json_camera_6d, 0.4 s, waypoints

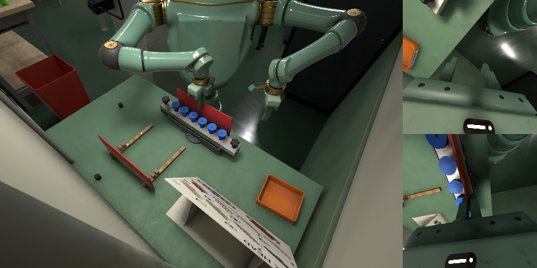R -1 -131 873, 1 61 79, 62 -63 47, 6. L 266 -92 842, -2 58 81, 13 -80 58, 56. Base. Camera 1657, 2 -58 -81
{"right": {"position": [-0.001, -0.131, 0.873], "rotation": [-0.783, -0.489, 0.384, 0.622, -0.625, 0.471], "gripper": 0.006}, "left": {"position": [0.266, -0.092, 0.842], "rotation": [-0.991, -0.120, 0.059, 0.131, -0.804, 0.580], "gripper": 0.056}, "base": [0.000, 0.000, 0.000]}

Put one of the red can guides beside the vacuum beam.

{"right": {"position": [-0.002, -0.126, 0.881], "rotation": [-0.783, -0.499, 0.372, 0.623, -0.623, 0.474], "gripper": 0.000}, "left": {"position": [0.266, -0.092, 0.842], "rotation": [-0.991, -0.118, 0.063, 0.133, -0.803, 0.581], "gripper": 0.056}, "base": [0.000, 0.000, 0.001]}
